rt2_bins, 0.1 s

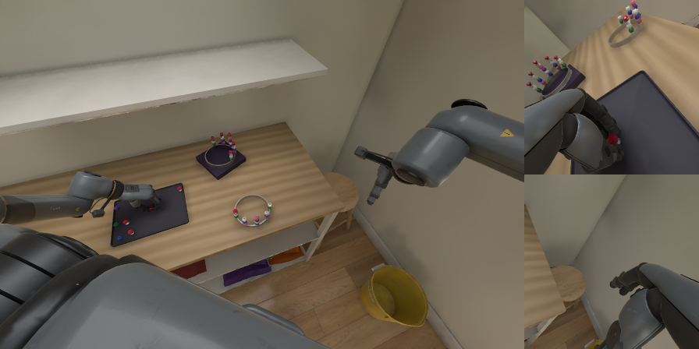R 520 -144 1073, 0 0 -100, 96 -28 0, 96, tips 17 -13 122, 29 106 123, 6 107 125, -18 107 121. L 327 566 811, -2 0 -100, -76 65 1, 6, tips 17 -34 124, 25 -59 124, 6 -54 124, -14 -42 57. Camera 121 28 1500, 58 23 -78, 36 -93 0

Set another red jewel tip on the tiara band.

0 128 128 128 128 128 128 0 128 128 128 128 128 128 128 128 128 128 128 128 133 116 134 128 127 144 255 128 128 128 128 128 128 128 128 128 128 128 128
